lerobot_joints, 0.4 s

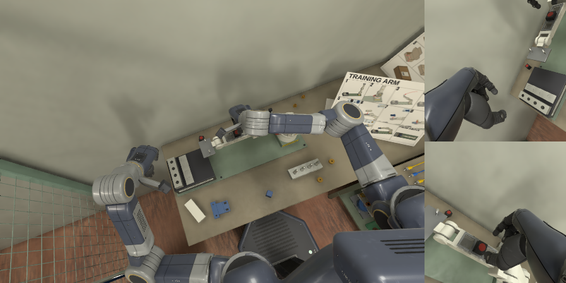R joints 3 88 -69 80 48 -98 67, 543 54 336, 0 1 -100, 100 0 0, 21, tips 15 21 124, 15 72 126, 6 43 74, -10 40 66, -21 39 59. L joints 65 81 -36 92 77 -105 -17, 473 379 428, 9 17 -98, -87 49 0, 21, tips 15 -21 125, 15 -72 126, 6 -44 75, -10 -40 66, -21 -39 60. Torso joints 596. Base. Camera 188 187 1065, 41 -3 -91, -34 -93 -13
{"right_j1.pos": 2.6, "right_j2.pos": 87.8, "right_j3.pos": -68.9, "right_j4.pos": 80.3, "right_j5.pos": 47.9, "right_j6.pos": -97.8, "right_j7.pos": 67.5, "right_grip.pos": 22, "right_thumb_x.pos": 15.1, "right_thumb_y.pos": 21.5, "right_thumb_z.pos": 124.5, "right_index_x.pos": 15.0, "right_index_y.pos": 72.1, "right_index_z.pos": 125.8, "right_middle_x.pos": 6.2, "right_middle_y.pos": 43.1, "right_middle_z.pos": 74.1, "right_ring_x.pos": -9.6, "right_ring_y.pos": 40.1, "right_ring_z.pos": 65.6, "right_little_x.pos": -21.4, "right_little_y.pos": 39.3, "right_little_z.pos": 59.3, "left_j1.pos": 64.6, "left_j2.pos": 80.9, "left_j3.pos": -36.4, "left_j4.pos": 92.2, "left_j5.pos": 76.5, "left_j6.pos": -104.8, "left_j7.pos": -17.1, "left_grip.pos": 22, "left_thumb_x.pos": 14.9, "left_thumb_y.pos": -21.3, "left_thumb_z.pos": 124.7, "left_index_x.pos": 15.2, "left_index_y.pos": -71.8, "left_index_z.pos": 125.7, "left_middle_x.pos": 6.1, "left_middle_y.pos": -43.5, "left_middle_z.pos": 74.6, "left_ring_x.pos": -10.0, "left_ring_y.pos": -40.1, "left_ring_z.pos": 66.3, "left_little_x.pos": -21.5, "left_little_y.pos": -39.0, "left_little_z.pos": 60.0, "t1.pos": 596.1, "forward.pos": 0.0, "left.pos": 0.0, "turn_left.pos": 0.0}

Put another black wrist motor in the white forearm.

{"right_j1.pos": 2.6, "right_j2.pos": 87.8, "right_j3.pos": -68.9, "right_j4.pos": 80.4, "right_j5.pos": 47.9, "right_j6.pos": -97.8, "right_j7.pos": 67.5, "right_grip.pos": 22, "right_thumb_x.pos": 15.0, "right_thumb_y.pos": 21.6, "right_thumb_z.pos": 124.5, "right_index_x.pos": 14.9, "right_index_y.pos": 71.7, "right_index_z.pos": 125.8, "right_middle_x.pos": 6.1, "right_middle_y.pos": 43.1, "right_middle_z.pos": 74.7, "right_ring_x.pos": -9.6, "right_ring_y.pos": 40.1, "right_ring_z.pos": 65.8, "right_little_x.pos": -20.9, "right_little_y.pos": 39.1, "right_little_z.pos": 58.7, "left_j1.pos": 74.0, "left_j2.pos": 76.7, "left_j3.pos": -45.7, "left_j4.pos": 107.4, "left_j5.pos": 80.9, "left_j6.pos": -99.1, "left_j7.pos": 6.2, "left_grip.pos": 23, "left_thumb_x.pos": 15.3, "left_thumb_y.pos": -20.7, "left_thumb_z.pos": 124.4, "left_index_x.pos": 15.0, "left_index_y.pos": -72.0, "left_index_z.pos": 125.7, "left_middle_x.pos": 6.3, "left_middle_y.pos": -43.6, "left_middle_z.pos": 74.1, "left_ring_x.pos": -10.0, "left_ring_y.pos": -40.1, "left_ring_z.pos": 66.4, "left_little_x.pos": -21.6, "left_little_y.pos": -39.2, "left_little_z.pos": 59.4, "t1.pos": 596.0, "forward.pos": 0.0, "left.pos": 0.0, "turn_left.pos": 0.0}
